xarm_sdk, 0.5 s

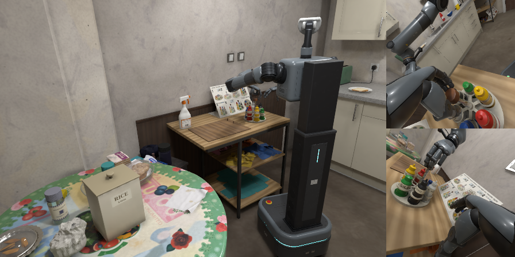R 707 -160 135, 7 28 -96, 26 92 29, 96, tips 17 -13 122, 29 106 123, 6 107 125, -18 107 121. L 579 63 187, 1 1 -100, 12 99 1, 44, tips 17 -16 124, 26 -77 125, 6 -77 125, -13 -40 64. Base. Camera -1325 986 762, 91 -18 -37, -21 -98 -5
right.set_servo_cartesian([706.6, -159.9, 135.3, 163.3, -0.4, 164.3])
right.set_gripper_position(850)
right.move_thumb(16.7, -12.8, 121.7)
right.move_index(29.1, 106.4, 123.3)
right.move_middle(5.6, 106.9, 124.8)
right.move_ring(-18.0, 107.3, 121.0)
left.set_servo_cartesian([578.7, 62.9, 187.1, 179.5, 0.4, 173.1])
left.set_gripper_position(393)
left.move_thumb(16.8, -16.2, 123.5)
left.move_index(26.3, -77.1, 124.9)
left.move_middle(5.6, -76.9, 125.1)
left.move_ring(-13.1, -39.9, 64.2)
base.move(0.0, 0.0, 0.0)

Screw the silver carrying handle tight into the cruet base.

right.set_servo_cartesian([706.8, -160.8, 134.9, 163.3, -0.3, 164.3])
right.set_gripper_position(845)
right.move_thumb(16.8, -12.9, 122.3)
right.move_index(29.1, 106.5, 123.3)
right.move_middle(5.6, 107.1, 124.8)
right.move_ring(-18.5, 107.2, 121.0)
left.set_servo_cartesian([578.3, 59.7, 186.7, 180.1, 0.3, 232.0])
left.set_gripper_position(382)
left.move_thumb(16.9, -16.7, 123.5)
left.move_index(26.0, -77.0, 124.9)
left.move_middle(5.6, -76.4, 125.0)
left.move_ring(-13.2, -40.0, 66.6)
